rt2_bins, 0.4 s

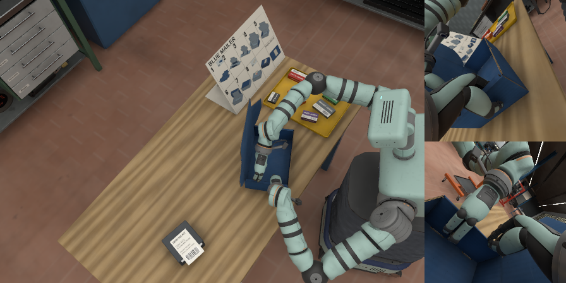R 590 122 93, 13 23 -96, 5 97 24, 0, tips 13 37 102, 18 47 106, 3 38 105. L 521 130 39, 11 0 -99, -23 97 -2, 3, tips 12 -33 102, 18 -47 104, 4 -50 104. Base. Camera 497 679 1423, 20 -45 -87, -96 -25 -10

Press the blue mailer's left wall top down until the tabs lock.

0 128 126 127 128 128 128 253 128 128 128 128 128 128 128 128 128 128 128 126 128 128 128 254 128 128 128 128 128 128 128 128 128 128 128 128
